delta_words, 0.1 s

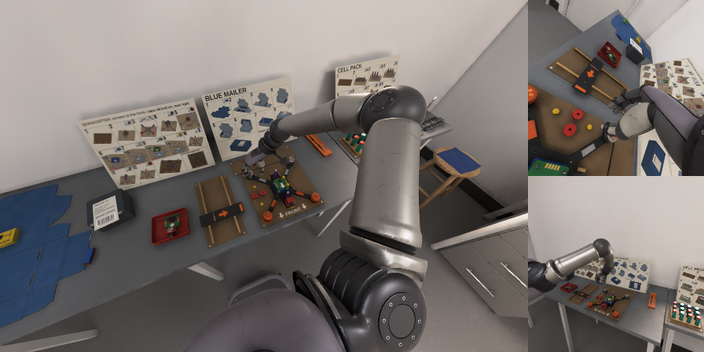R -35 540 387, 5 100 -8, -99 4 -13, 25, tips 13 21 104, 20 58 106, 6 58 105, -8 34 55. Base. Head -22 55. Camera 665, 0 82 57, 100 0 0

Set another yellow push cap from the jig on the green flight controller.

R left 7 up 2 away 11 tipaway 4 ccw 2 tipleft 3 open 1t500500501i499499499m500500500r500500499
